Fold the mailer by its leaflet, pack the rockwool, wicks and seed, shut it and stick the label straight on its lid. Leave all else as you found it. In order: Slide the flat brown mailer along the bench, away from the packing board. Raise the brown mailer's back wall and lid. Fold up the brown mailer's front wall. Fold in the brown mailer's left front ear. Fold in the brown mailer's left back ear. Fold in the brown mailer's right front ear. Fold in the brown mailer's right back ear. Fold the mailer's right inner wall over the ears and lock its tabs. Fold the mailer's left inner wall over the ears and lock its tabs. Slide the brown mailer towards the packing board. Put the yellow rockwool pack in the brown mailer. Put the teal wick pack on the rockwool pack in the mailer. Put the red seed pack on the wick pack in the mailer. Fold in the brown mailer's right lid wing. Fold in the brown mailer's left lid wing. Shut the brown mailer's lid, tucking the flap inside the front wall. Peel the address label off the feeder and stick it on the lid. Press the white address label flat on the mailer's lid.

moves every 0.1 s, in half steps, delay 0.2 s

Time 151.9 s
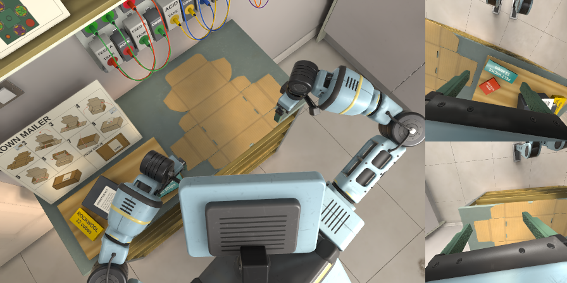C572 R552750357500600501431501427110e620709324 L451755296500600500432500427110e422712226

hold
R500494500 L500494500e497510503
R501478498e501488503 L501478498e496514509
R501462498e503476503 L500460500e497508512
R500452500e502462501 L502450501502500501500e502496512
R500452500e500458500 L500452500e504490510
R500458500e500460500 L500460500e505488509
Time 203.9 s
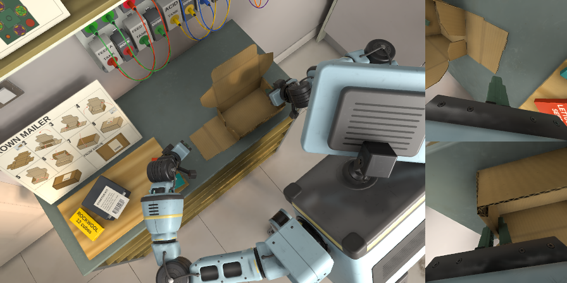C572 R541779390463579550419499441011e628743400 L460777333523577559434557451000e460741225

hold
R502528501496500494509
R502528501
hold
R501508503
hold
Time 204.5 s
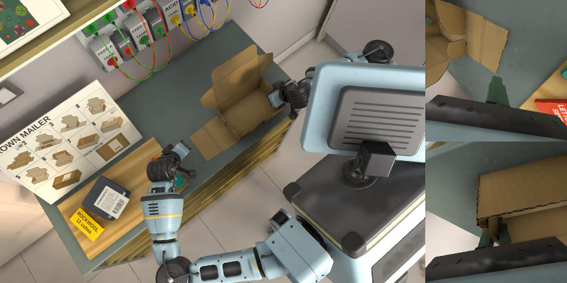C572 R541782390465580548419500442011e628744400 L460778333523577559434557451000e460741225

hold
hold
R502502501500500500490
hold
hold
hold
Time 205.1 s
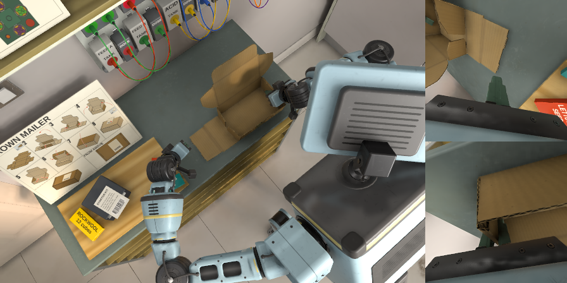C572 R541782391465580548419500441009e628744400 L460778333523577559434557451000e460741225

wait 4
R499514502500500500504
R499528502500500500505
R499542502
R499548502
R497538503503498503500
R495534507510498508500
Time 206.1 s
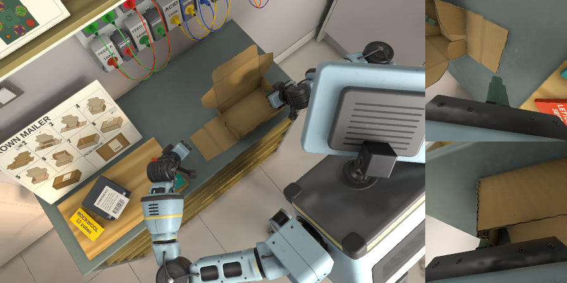C572 R541784391465580549419500441009e628745400 L460777333523577559434557451000e460741225

R494530509517500511500
R494530510519500512500
R494530509517500511500
hold
hold
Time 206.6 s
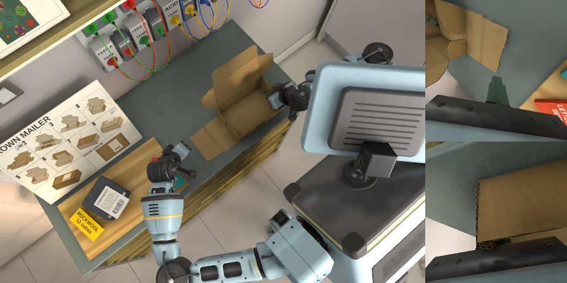C572 R541784391463577551419500441009e628747400 L460777333523577559434557451000e460741225

hold
R499544504503500503500
R501552503496500499500
R502554501
R501552503501502498500
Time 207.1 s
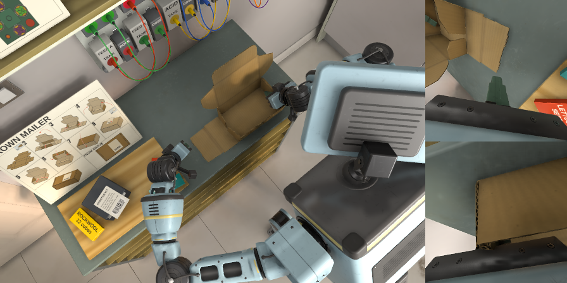C572 R541785391462578550420499441009e629747400 L460777332523577559434557451000e460741225

Re501514498 L499502504500500500500
R498548506 L499502504
hold
hold
hold
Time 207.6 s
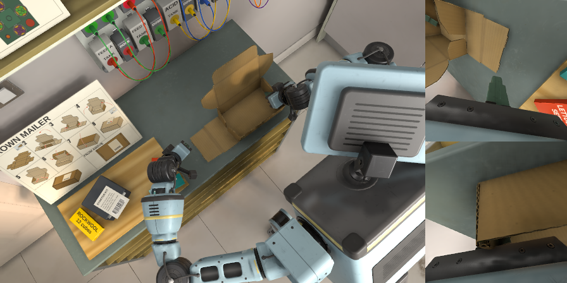C572 R541785390465580548419500441009e628746400 L460777332523577559434557451000e460741225

hold
hold
hold
hold
hold
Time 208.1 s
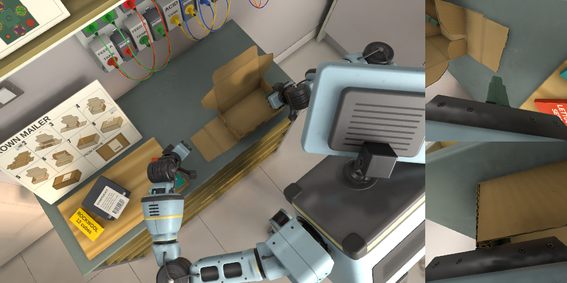C572 R541785390465580548419500441009e628746400 L460777332523577559434557451000e460741225

hold
hold
hold
R496540509515500510500
R493536512522500515500
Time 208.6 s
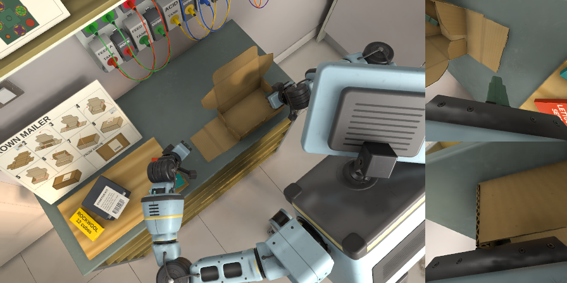C572 R541786390465581547419500441009e628746400 L460777332523577559434557451000e460741225

R496526511517502511500
R499520508509502506500
R500510504502502501500
R501502503499502497490
R499502502
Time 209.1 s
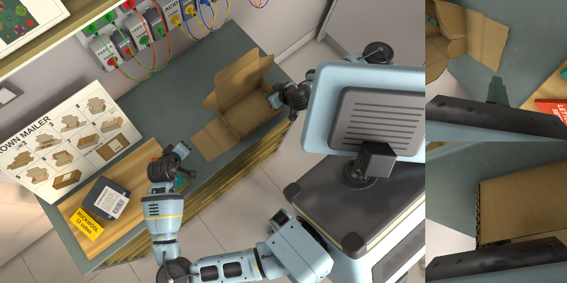C572 R541785391464579549420500440010e628746400 L460777333523577559434557451000e460741225

R499504502499500502500 L500502500
R500504500495500507500 L500512500
R502504501490500513500 L502522501499500502500
R502504501488500519500 L503528503
R503502503489500517500 L505528504497500503500
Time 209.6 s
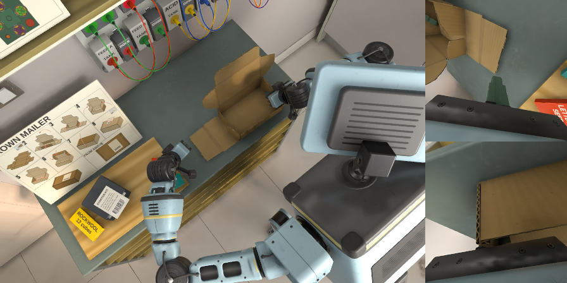C572 R541785391464581546419498441009e629746400 L460778333523577559434557451000e460742225

R502502501494500510500 L503526503
L507524505499500502500
R500502500501500503500 L522516515503500497500
R500502500502500501500 L538506528505500493500e498504516
R498504499503500497500 L545494533507498492500e498502516
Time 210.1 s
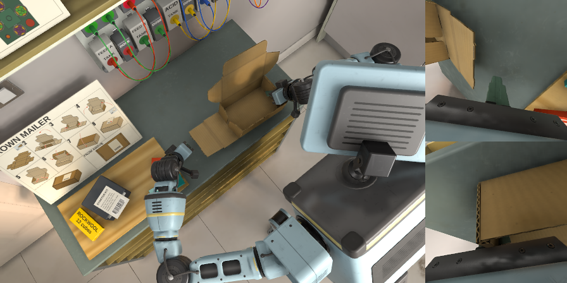C572 R541785391456580540420485442009e636748400 L462786334522578558433556451000e460744226

R498504499507500492500 L547484534512496492500e499502514
R498504499508500490500 L542466530514492497500
R493504495507500492500 L543448528516490504500
R493504495507500494500 L544438530513488512500
R493504495507500494500 L545438533510486517510
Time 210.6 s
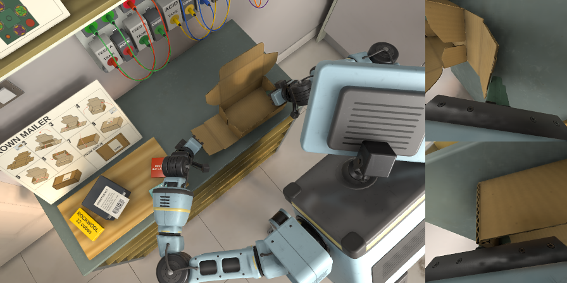C572 R542785391462581545419494441009e631747400 L472780342522571567438563454000e460743229

R496504499506500496500 L548446536506486522507
L552458538504488521522
L553472540501492518500
L550488537497498512540
L543502532495500507532
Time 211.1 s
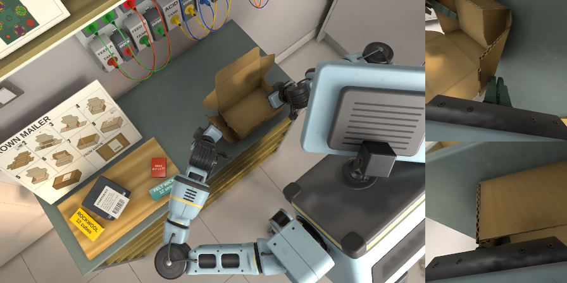C572 R541785391465581547419500441009e629746400 L485766351502568573433555450010e459741241

L537512526496500505520
L529520520
L524526516500502500495e506510524
L522530515500502500500e504508521
Re496494500 L522534515497500503491
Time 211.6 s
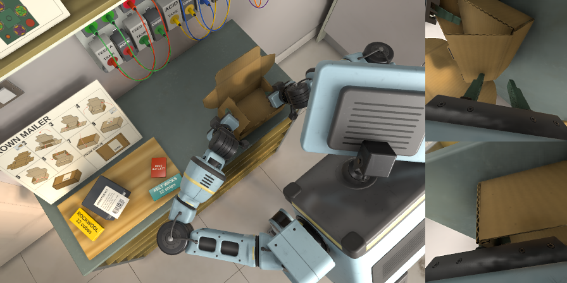C572 R541785391465581547419499441009e629746400 L495768359497570571431550448051e460743253

L515536510488500513500
L507534505482502523492
L502534501477502532500
L504538501471502534487
L498536499472500532500
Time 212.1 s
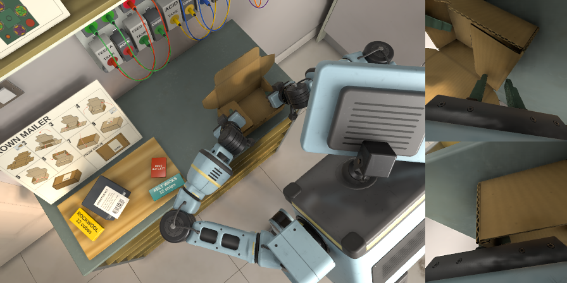C572 R541785391466581547419500441009e628745400 L498775361488575565425536445035e462742264

R496504500 L496536499476502527490
L493536495481502520490
L491532494486502514490
L488538491488500508500
L488542491490500503491
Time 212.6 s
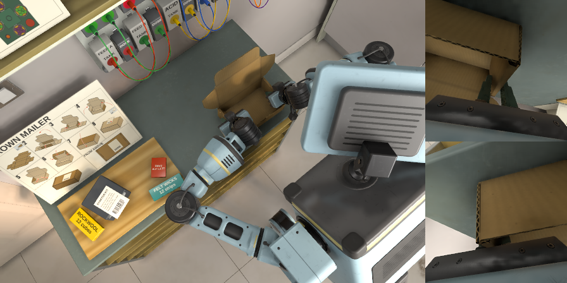C572 R542785391466581547419500441009e628745400 L497779360468580552420506441020e465739273

L488544491
hold
hold
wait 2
L488544491487498499504
hold
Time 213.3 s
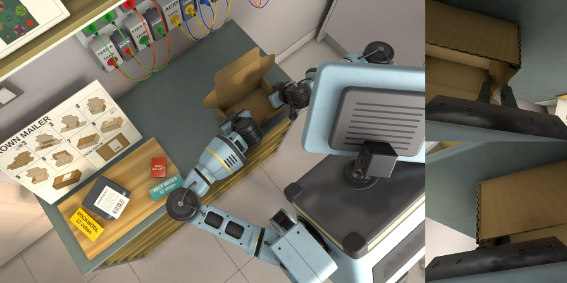C572 R542785391466581547419500441009e628745400 L497779360465578552419503441019e465739274

L488542491487498499504
hold
L488538491490500498490
hold
L488538491489498500500
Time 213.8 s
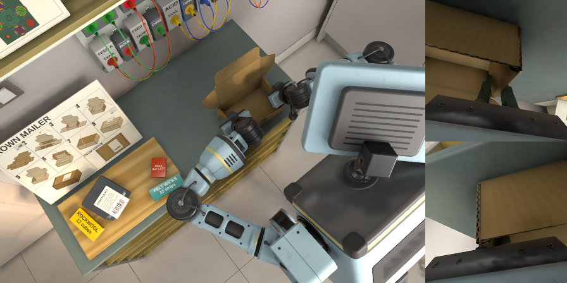C572 R542785391466581547419500441009e628745400 L497780360466579551419503441020e465739274

hold
hold
hold
L488538491489498500504
hold
hold
hold
L488538491489498500490
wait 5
L488528491
L488520491
L488510491
L488502493
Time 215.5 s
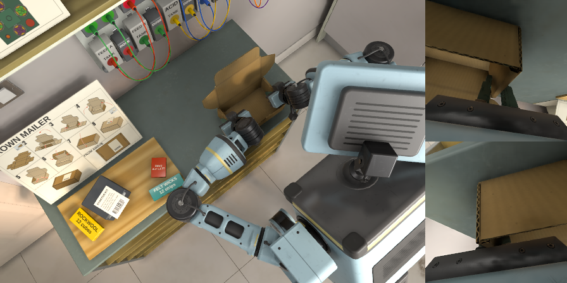C572 R542785391466581547419500441009e628745400 L497780360466579551419503441020e465739274

L490500494
hold
hold
hold
L499514502497500501510
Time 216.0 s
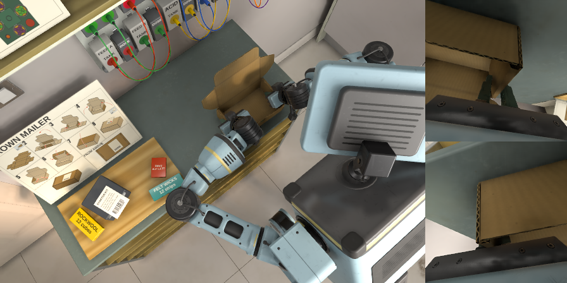C572 R541785390465581547419499441009e628745400 L497779359466581548420502441019e465738274

L504524506
L507530505
L505528504
L502518501
L500508500498500499485
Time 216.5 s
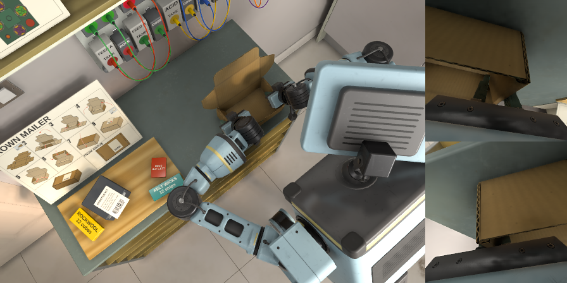C572 R541785390466581547419500441009e628745400 L498783360465581548420501441030e466740276

L495504496
L491502494500502500472
L490502494
L490502494
L491502494
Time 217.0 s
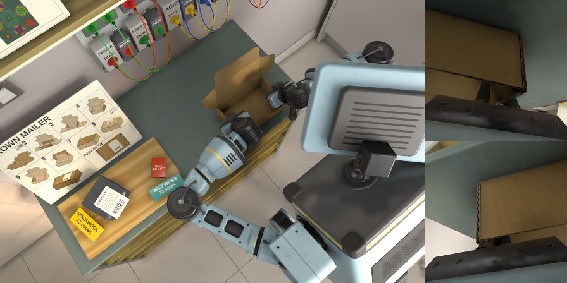C572 R541785391466581547419500441009e628745400 L497784360467581549419502441020e465741274

L493502497497500503500
hold
hold
hold
L499516502498500499497
